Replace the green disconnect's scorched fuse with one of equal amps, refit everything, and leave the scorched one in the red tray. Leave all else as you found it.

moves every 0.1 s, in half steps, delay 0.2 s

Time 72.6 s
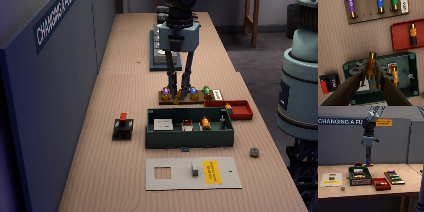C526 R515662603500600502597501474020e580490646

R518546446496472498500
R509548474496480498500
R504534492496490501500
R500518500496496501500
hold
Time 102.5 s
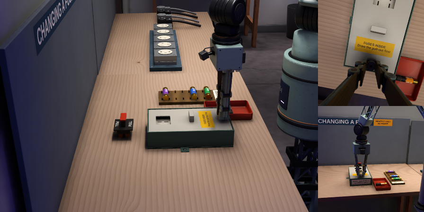C526 R550671585500600500500500600026e595488633

R500500500500582500500
R500500500500582500500
R500500500500582500500
R500500500500582500500
R500500500502582499500
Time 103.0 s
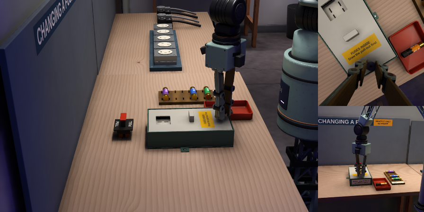C526 R550671585500600500575500566026e595488633

R501500502500582500500
R501500502500582500500
R501500502502582499500
R501500502500582500500
R501500502500582500500
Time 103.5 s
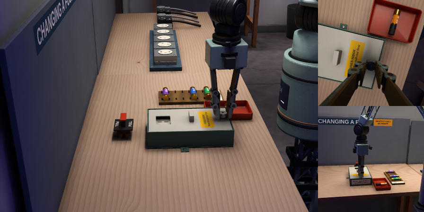C526 R550671585500600500600500495026e595488632

R501500502500582500500
R501500502500582500500
R501500502499582498500
R501500502500582500500
R501500502500582500500
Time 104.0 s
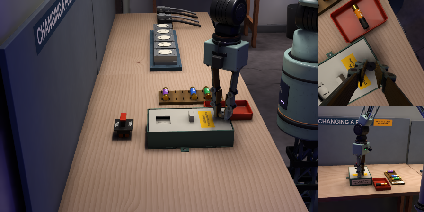C526 R549671585500600500569500427026e595488633

R501500502499582498500
R501500502499582498500
R501500502500582500500
R501500502500582500500
R501500502499582498500
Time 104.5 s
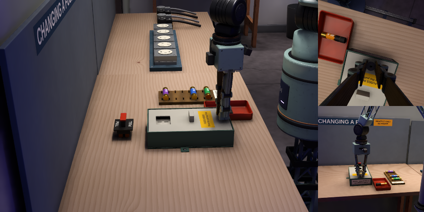C526 R549671585500600500498500400026e595488632

R501500502499582498500
R501500502500582500500
R502500499500582500500
R502500499500582500500
R500500500500582500500
